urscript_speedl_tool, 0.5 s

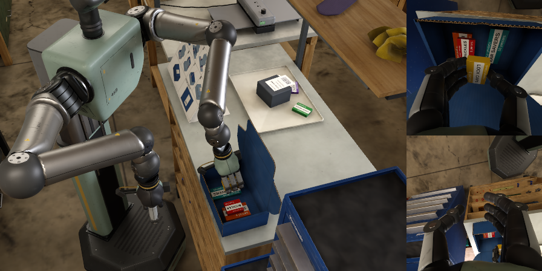R -158 1045 691, 0 100 1, -18 -1 98, 37, tips 0 -28 145, 23 26 146, 0 26 147, -23 27 147. L 90 1095 843, 22 97 -2, -27 9 96, 34, tips 0 31 145, 23 -20 146, 0 -20 146, -23 -20 147. Base. Camera 1225, 0 72 70, 100 1 0

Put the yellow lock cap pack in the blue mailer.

speedl(in_tool([-0.001, 0.001, 0.000, 0.00, 0.00, 0.00]), a=5) # right
rq_move(181) # right
set_thumb([0.000, 0.000, 0.000]) # right
set_index([0.000, 0.000, 0.000]) # right
set_middle([0.000, 0.000, 0.000]) # right
set_ring([0.000, 0.000, 0.000]) # right
speedl(in_tool([0.025, -0.049, 0.135, 0.00, 0.01, 0.00]), a=5) # left
rq_move(216) # left
set_thumb([0.000, 0.000, 0.000]) # left
set_index([0.000, 0.000, 0.000]) # left
set_middle([0.000, 0.000, 0.000]) # left
set_ring([0.000, 0.000, 0.000]) # left
set_base([0.000, 0.000, 0.000])
